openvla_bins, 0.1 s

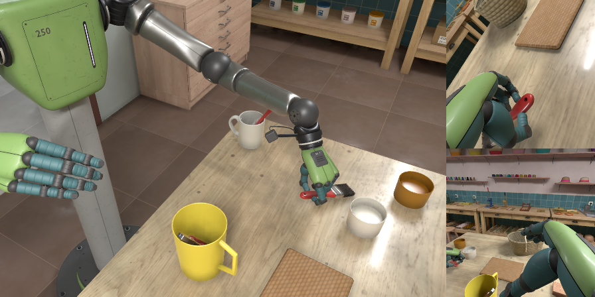R -221 25 567, 65 29 71, 74 1 -68, 96, tips 15 -12 123, 21 106 124, 4 106 125, -13 107 122, -28 104 102. L 228 127 991, 0 77 64, -41 -59 70, 9, tips 17 -30 106, 18 -63 108, 6 -44 65, -10 -41 57, -21 -40 52. Camera 768, 0 -77 -64

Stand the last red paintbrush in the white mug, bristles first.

128 128 128 128 128 128 255 128 128 128 128 128 128 128 128 128 128 128 128 128 128 128 125 122 122 122 119 136 0 128 128 128 128 128 128 128 128 127 128 127 127 128 128 128
